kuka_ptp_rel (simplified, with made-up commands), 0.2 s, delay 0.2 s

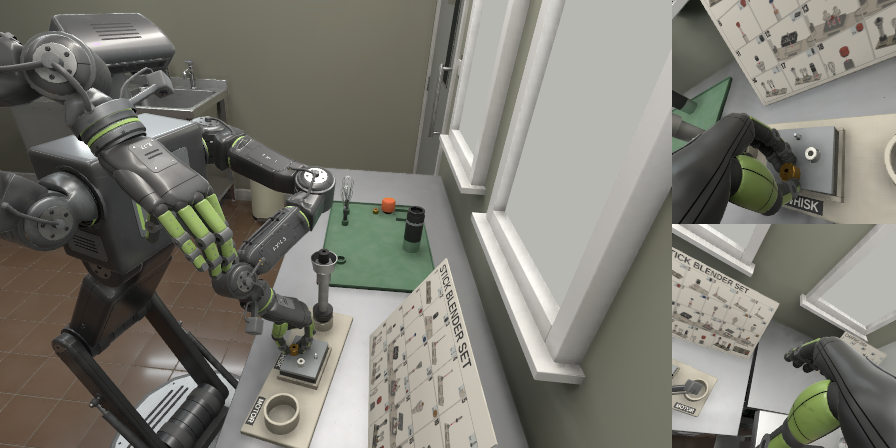R joints 2 137 28 116 120 -62 44, 392 -245 443, 0 0 -100, 100 0 0, 96, tips 15 -12 123, 21 106 124, 4 106 125, -13 107 122, -28 104 102. L joints 80 -1 -104 96 55 -107 140, 414 -31 60, 0 0 -100, -75 -67 0, 14, tips 16 -32 124, 23 -61 126, 6 -60 125, -10 -40 62, -21 -39 55. Torso joints 445. Base. Camera 709 -552 721, -32 80 -51, 92 39 3

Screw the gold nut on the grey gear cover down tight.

R: PTP_REL {A1 -0.03, A2 -0.09, A3 -0.06, A4 -0.05, A5 -0.04, A6 0.00, A7 -0.09}
L: PTP_REL {A1 2.40, A2 2.61, A3 -2.73, A4 4.16, A5 -3.24, A6 7.03, A7 -7.45}
L: GRIP(0.3)
L: SET_index({index_x -0.5, index_y 0.9, index_z -0.6})
L: SET_ring({ring_x 0.1, ring_y -0.4, ring_z -1.3})
L: SET_little({little_x -0.2, little_y -0.6, little_z -1.0})
